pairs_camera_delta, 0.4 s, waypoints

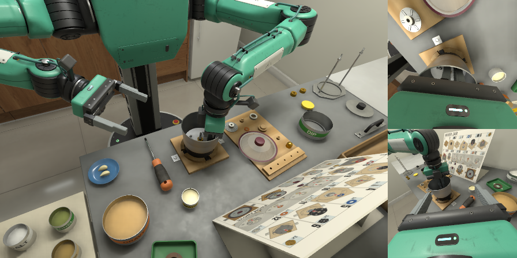R -149 -40 523, 92 38 8, -23 71 -67, 110. L 49 32 637, -6 67 74, -10 73 -67, 8. Base. Camera 550, 6 -67 -74

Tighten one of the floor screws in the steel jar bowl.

R: position x=+0 y=+0 z=+0 | L: position x=+0 y=+0 z=+0 rotation rx=-1.6 ry=+19.9 rz=+21.9 grip=+15 | base forward=+0 left=+0 turn_left=+0.0
